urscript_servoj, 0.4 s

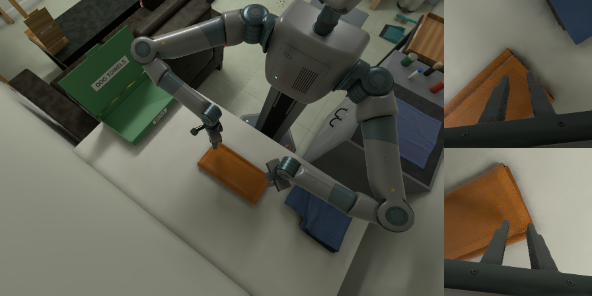R joints 84 43 -110 131 -113 70 -54, 445 -167 94, 6 8 -99, -55 -83 -10, 32. L joints 76 42 -99 129 -111 80 55, 444 160 94, 2 -5 -100, 56 83 -3, 32. Torso joints 780. Base. Camera 754 69 1112, -29 -17 -94, -58 81 3
servoj([1.4693, 0.7565, -1.9199, 2.2834, -1.9758, 1.2269, -0.9506]) # right
rq_move(191) # right
servoj([1.3237, 0.7406, -1.7214, 2.2521, -1.9342, 1.3954, 0.9620]) # left
rq_move(190) # left
set_torso([0.780])
set_base([0.000, 0.000, 0.0000])

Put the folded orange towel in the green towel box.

servoj([1.5190, 0.7538, -1.9492, 2.2189, -1.8888, 1.1704, -1.3420]) # right
servoj([1.3161, 0.7527, -1.6829, 2.1972, -1.8898, 1.3796, 1.2019]) # left
set_torso([0.778])
set_base([0.000, 0.000, -0.0001])
